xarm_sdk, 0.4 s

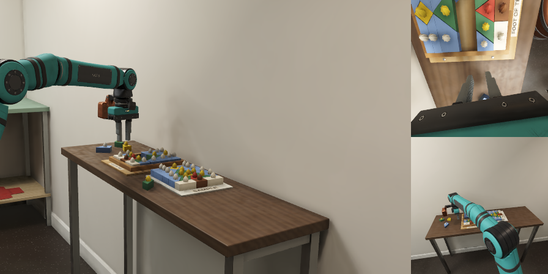R 665 537 80, 0 -1 -100, -91 -41 0, 28. Camera 312 -1240 437, 35 92 -19, 93 -36 3
arm.set_servo_cartesian([664.6, 537.3, 80.0, -180.0, -0.5, -65.8])
arm.set_gripper_position(213)

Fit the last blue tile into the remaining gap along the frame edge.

arm.set_servo_cartesian([621.3, 644.8, 71.1, -180.0, -0.1, -108.0])
